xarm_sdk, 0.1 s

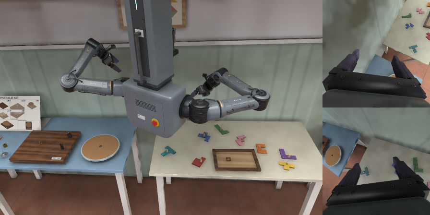R 441 -16 410, 13 63 -77, 89 -41 -18, 94. L 241 521 600, 61 -19 -77, -60 -75 -29, 94. Base. Camera -918 -750 1333, 66 51 -55, 58 -81 -6
right.set_servo_cartesian([440.6, -15.7, 409.8, -166.8, -37.9, 57.0])
right.set_gripper_position(850)
left.set_servo_cartesian([241.2, 521.5, 600.1, -159.2, -34.7, -50.9])
left.set_gripper_position(850)
base.move(0.0, 0.0, 0.0)

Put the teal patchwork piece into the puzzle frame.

right.set_servo_cartesian([428.9, 6.2, 353.7, -168.4, -39.5, 62.6])
left.set_servo_cartesian([241.1, 521.6, 600.3, -159.2, -34.8, -51.0])
